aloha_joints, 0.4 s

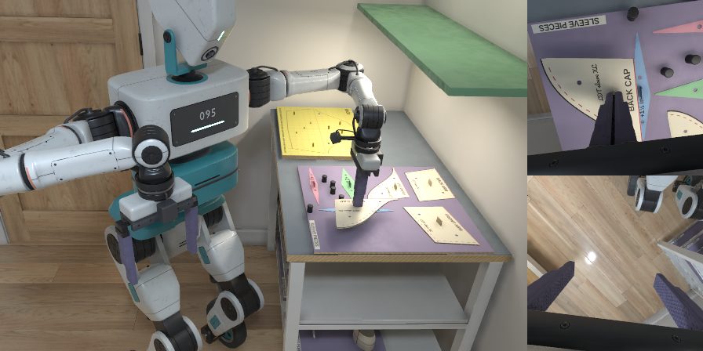R joints 109 66 -91 126 -75 98 -120, 350 -269 166, 0 0 -100, 0 100 0, 128. L joints 93 72 -93 117 -89 89 -85, 393 333 74, 0 0 -100, -77 63 0, 1. Torso joints 288. Base. Camera 1005 -626 795, -62 60 -51, 68 73 3
[1.624, 1.255, -1.628, 2.036, -1.561, 1.558, -1.476, 0.01, 1.894, 1.155, -1.596, 2.192, -1.305, 1.713, -2.086, 1.00, 0.288, 0.000, 0.000, 0.000]

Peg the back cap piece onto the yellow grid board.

[1.637, 1.559, -1.587, 2.158, -1.542, 1.612, -1.456, 0.00, 1.894, 1.155, -1.596, 2.191, -1.305, 1.713, -2.086, 1.00, 0.288, 0.000, 0.000, 0.000]
